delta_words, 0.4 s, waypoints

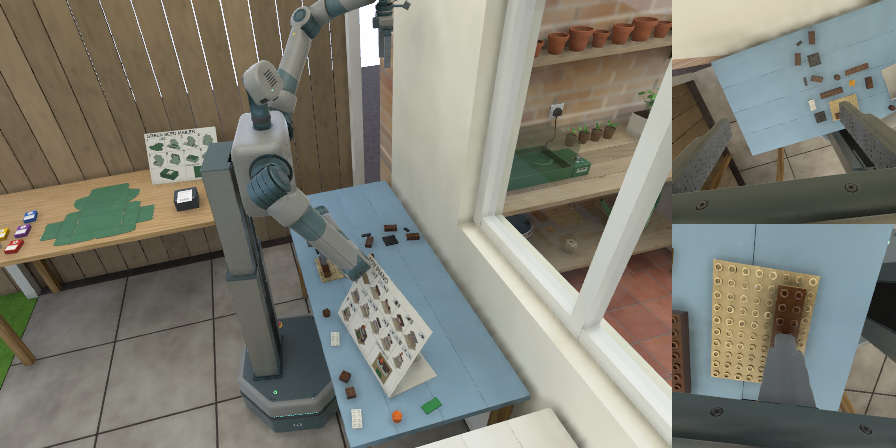R -141 1309 1452, 0 100 0, -97 0 -24, 0. L 160 541 1798, 0 100 0, 7 0 -100, 128. Base. Camera 1358, -4 60 80, 100 7 0

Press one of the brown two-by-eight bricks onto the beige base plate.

R down 10 tipaway 0 open 1 L right 0 tipaway 0 B500500500
